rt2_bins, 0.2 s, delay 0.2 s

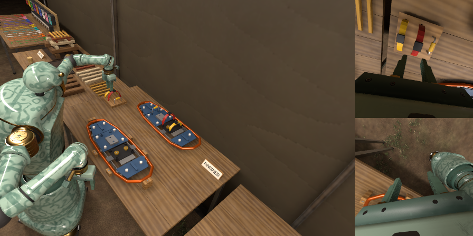R 358 -372 952, 0 0 -100, -99 13 0, 66. L 397 446 947, 0 0 -100, 59 -81 0, 35. Base. Camera 572 -970 1829, 19 76 -62, 98 -14 12

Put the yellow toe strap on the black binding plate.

0 128 128 128 128 128 128 102 127 135 117 129 129 126 175 128 128 128
